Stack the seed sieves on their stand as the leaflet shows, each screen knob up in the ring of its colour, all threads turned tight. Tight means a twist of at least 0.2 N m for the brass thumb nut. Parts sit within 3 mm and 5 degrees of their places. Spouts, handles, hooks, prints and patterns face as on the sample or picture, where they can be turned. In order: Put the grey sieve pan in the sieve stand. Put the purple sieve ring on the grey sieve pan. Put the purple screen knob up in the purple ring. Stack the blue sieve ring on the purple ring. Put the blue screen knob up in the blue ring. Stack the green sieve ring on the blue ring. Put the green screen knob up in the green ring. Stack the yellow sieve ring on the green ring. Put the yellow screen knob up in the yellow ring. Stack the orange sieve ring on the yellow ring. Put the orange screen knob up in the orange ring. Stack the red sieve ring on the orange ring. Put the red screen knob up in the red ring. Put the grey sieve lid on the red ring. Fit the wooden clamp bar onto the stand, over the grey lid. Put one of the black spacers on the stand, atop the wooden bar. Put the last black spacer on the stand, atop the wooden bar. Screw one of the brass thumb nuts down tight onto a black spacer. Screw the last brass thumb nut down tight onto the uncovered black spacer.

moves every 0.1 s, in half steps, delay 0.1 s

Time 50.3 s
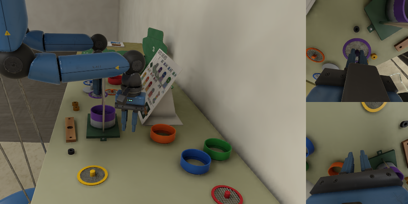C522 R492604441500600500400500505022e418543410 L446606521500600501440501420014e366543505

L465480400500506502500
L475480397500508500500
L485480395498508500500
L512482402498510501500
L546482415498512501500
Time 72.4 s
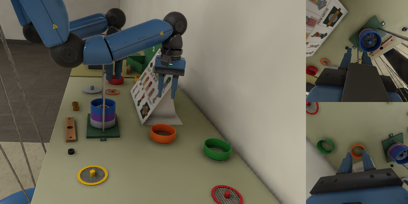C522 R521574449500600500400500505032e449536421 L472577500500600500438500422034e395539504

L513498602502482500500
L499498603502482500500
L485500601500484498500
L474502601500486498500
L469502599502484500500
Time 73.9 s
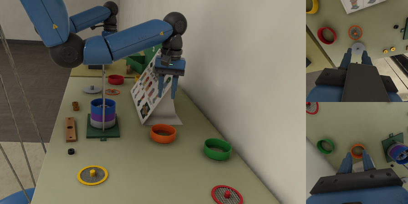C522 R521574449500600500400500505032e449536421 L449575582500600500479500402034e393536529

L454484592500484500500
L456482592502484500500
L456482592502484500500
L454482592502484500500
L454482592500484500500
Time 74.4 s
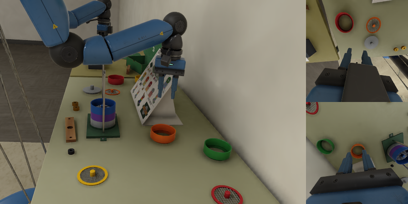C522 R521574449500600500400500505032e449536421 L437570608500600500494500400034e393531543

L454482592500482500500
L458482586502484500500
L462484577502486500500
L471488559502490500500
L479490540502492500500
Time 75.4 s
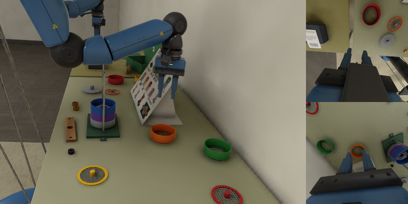C522 R521575449500600500400500505032e449536421 L424566633500600500510500401034e392520560

hold
R500506500e500506500 L500506500e500506500
R500518500e500518500 L500516500e500518500
R500530500e500532500 L500528500e500532500
R500540500e500540500 L500540500e500540500
R500548500e498542500 L500550500e500542498
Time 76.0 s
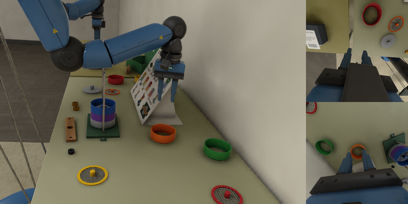C522 R521580449500600500400500505032e449542422 L424571633500600500510500401034e392526560

R500550500e496542499 L500550500e500542498
R498544500e498542500 L500544498e500542500
R498538500e500542500 L500538498e500542500
R500538500e500542500 L498538500e500542500
R500544500e500542500 L498542500e500542500
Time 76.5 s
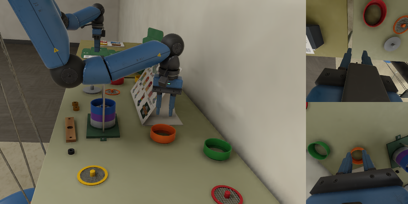C522 R521592449500600500400500505032e448554421 L424584632500600500510500401034e392538560

R500542500e500542500 L500544500e500540500
R500540500e500540500 L500540500e500540500
R500538500e500540500 L500536500e500540500
R500538498e500540500 L500538500e500540500
R500538498e500540500 L500540500e500540500
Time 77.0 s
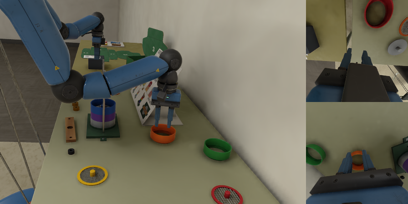C522 R521604449500600500400500505032e448565421 L424595633500600500510500401034e392549560

R500538500e500540500 L500538500e500540500
R500536500e500540500 L500536500e500540500
R500532500e502540500 L500530500e500540500
R500522500e502534500 L500520500e501532502
L500510500
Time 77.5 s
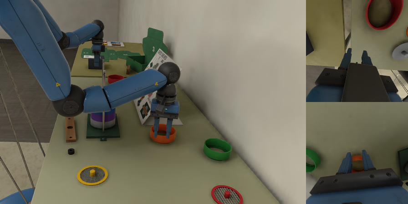C522 R521614449500600500400500505032e449576421 L424605633500600500510500401034e392560560

hold
L498500500
hold
hold
R519498499
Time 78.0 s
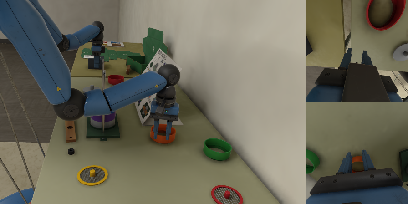C522 R521614449500600500400500505032e449576422 L424606633500600500510500401034e392560560

R540494498
R563490497
R577488497
R587486497
R587486497
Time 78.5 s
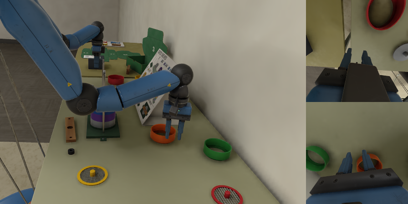C522 R539612449500600500400500505032e464568425 L424606633500600500510500401034e392560560

R587488497
R587490497
R573494498
R554498499
R531502500
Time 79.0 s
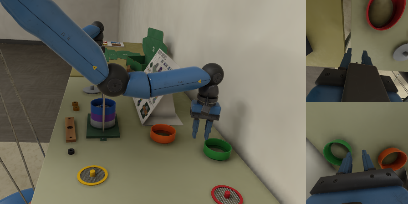C522 R560610449500600500400500505032e483552427 L424606633500600500510500401034e392560560

R513502499
R502502499
hold
hold
R502522500
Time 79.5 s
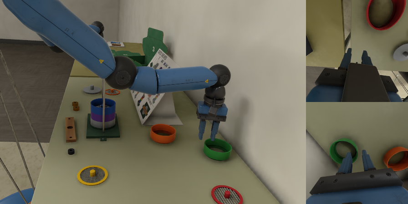C522 R561611448500600500400500505032e484551427 L424606633500600500510500401034e392560560

R502540499
R500542498
R500536500502498500468
R500526500
R500514500
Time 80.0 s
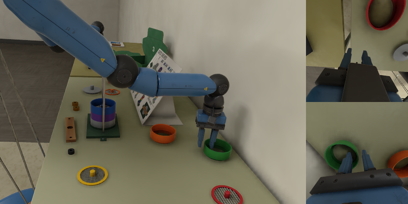C522 R562620448500600500400500504032e486549428 L424606633500600500510500401034e392560560

hold
hold
hold
hold
hold
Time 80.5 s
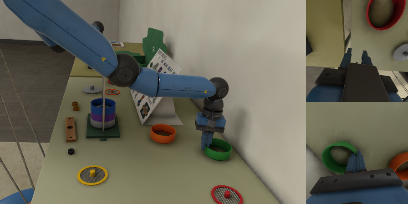C522 R562621448500600501400500504004e486549428 L424606633500600500510500401034e392560560

hold
R500480500
R498462501498500500500
R484456515
R467458531500496500500
R457460547500494500500
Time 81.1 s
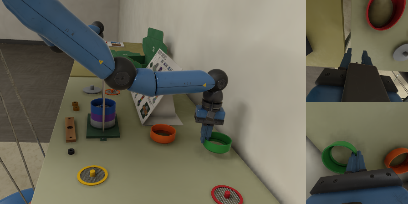C522 R558612452501600500400501503004e481553429 L424606633500600500510500401034e392560560

R449464555500494500500
R446470559500494502500
R444474558500494502500
R446474557500494500500
R449476553500494500500
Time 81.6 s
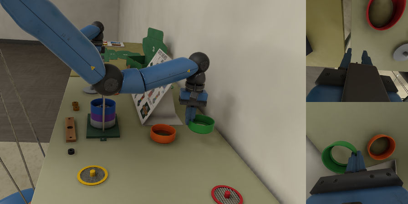C522 R544604467501600500400501497004e472560435 L424606633500600500510500401034e392560560

R458480545
R469486531501496502500
R485492517
R497498505500500500500
hold
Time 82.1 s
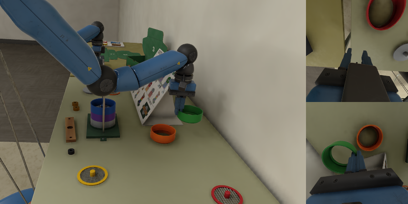C522 R537601475500600500400500495004e469561438 L424606633500600500510500401034e392560560

hold
hold
B495497497
B486491491
B476484485
B468478480
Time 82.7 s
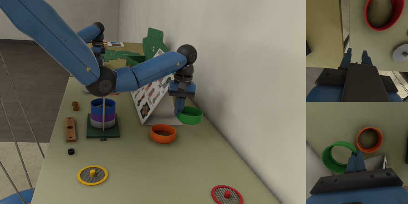C522 R535601469500600499400500497004e465561430 L426607629500600500508500400034e392560554

B460474475
B454471471
B451469469
B450468468
B450468468
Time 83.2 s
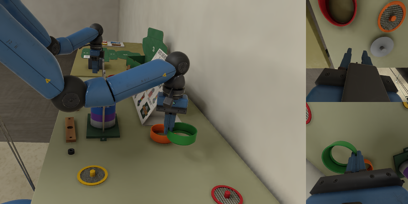C522 R521601426500600500400500507004e447561394 L429606597500600500498500400034e388560526

B452469469
B456472472
B462476476
B469480480
B477485485
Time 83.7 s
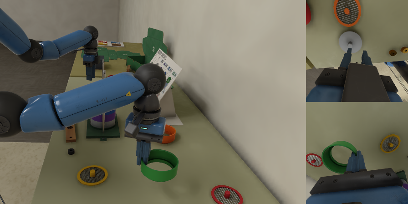C522 R502601386500600500402500518004e426561364 L429605565500600501487501401034e381560501

B487491491
hold
hold
R503502505
hold
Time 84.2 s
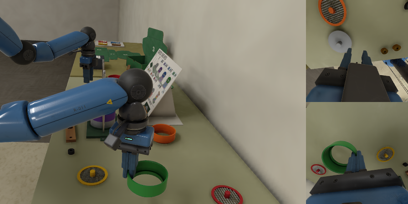C522 R499601378500600500402500520004e423561359 L429606559500600500485500401034e380560497

hold
hold
hold
hold
hold
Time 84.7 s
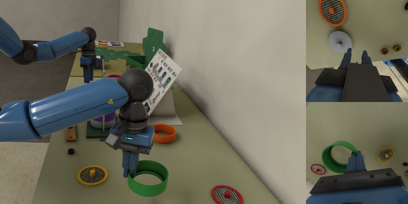C522 R498601378500600500402500520004e423561359 L429605559500600500485500401034e380560497

hold
R498492522
R496486548500498500500
R494480573
R493474593500496500500
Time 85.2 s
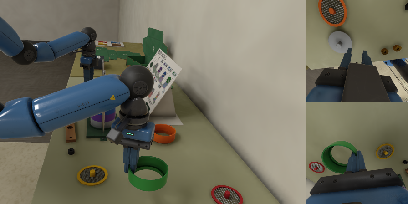C522 R498599385500600500402500519004e424559364 L429606559500600500485500401034e380560497

R492470603
R488468604500496500500
R484466603
R483464601502496499500
R481464600
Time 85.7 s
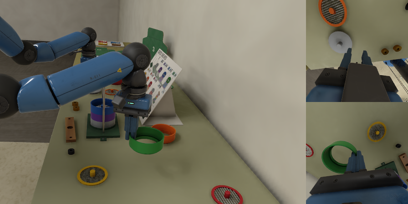C522 R495591414500600499401500516004e427551379 L429606559500600500485500401034e380560497

R478466602500496500500
R476466601500496500500
R474464601502496500500
R473464600502496500500
R469466599500496500500
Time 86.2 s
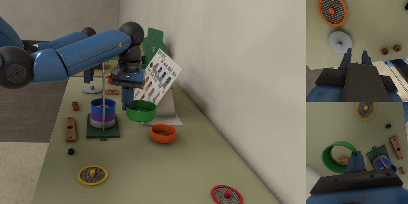C522 R488581442500600500401500512004e427537395 L429606559500600500485500401034e380560497

R465472598
R459478597500496498500
R449490594502494499500
R441502588502496500500
R427512576500496500500
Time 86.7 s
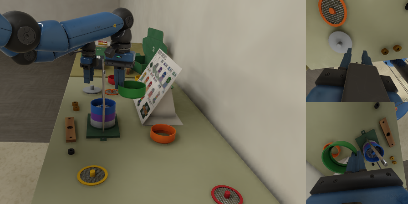C522 R476576469500600500400500508004e422520411 L429606559500600500485500401034e380560497

R418520564500496500500
R413538544
R415550528502498500500
R439554513
R466550504500498500500
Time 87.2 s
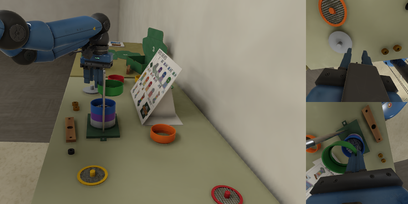C522 R454586482500600500400500505004e410530415 L429606559500600500485500401034e380560497

R485534502
R496518501
hold
hold
hold
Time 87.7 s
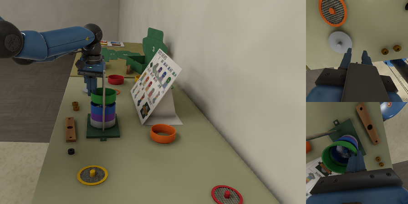C522 R451592483500600500400500505004e409532415 L429606559500600500485500401034e380560497

hold
hold
R500498498
hold
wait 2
R498508500
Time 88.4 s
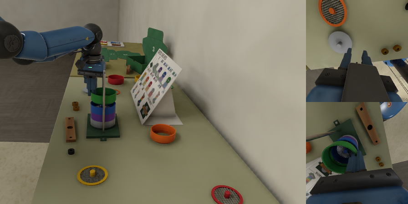C522 R451592482500600500400500505004e409532414 L429606559500600500485500401034e380560497

R498516500
R498518500
R500514500
R500510500
R500508500
